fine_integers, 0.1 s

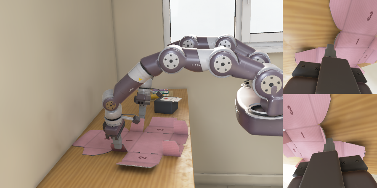R 605 -158 55, 8 30 -95, -2 -95 -30, 0. L 611 167 54, 6 -30 -95, -2 -95 30, 0. Base. Camera 186 1190 554, 28 -93 -25, -96 -28 -6
60501,-15821,5544,-28346,393,-1060,0,61100,16709,5411,28385,-101,917,0,0,0,0

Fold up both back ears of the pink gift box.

60589,-12673,6583,-28122,385,-1100,0,61152,13587,6494,28126,-104,921,0,9,1,2
